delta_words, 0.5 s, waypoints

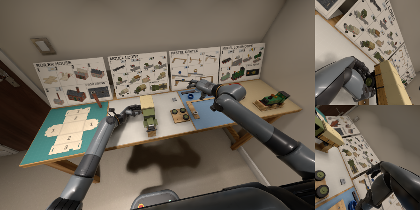R 229 446 512, -7 85 53, -65 -44 62, 85, tips 17 -4 124, 28 98 125, 6 98 124, -13 41 66. L -108 556 465, 98 8 19, 21 -35 -91, 32, tips 17 -21 123, 26 -70 124, 6 -69 124, -14 -42 57. Base. Camera 608, 0 74 67, 100 0 0

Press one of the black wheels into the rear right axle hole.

R right 2 down 1 tipaway 0 close 1t500500500i500500500m500500500r500500500 L right 18 away 3 tipaway 0 close 15t503471492i499514496m500512496r500501500 B500500501
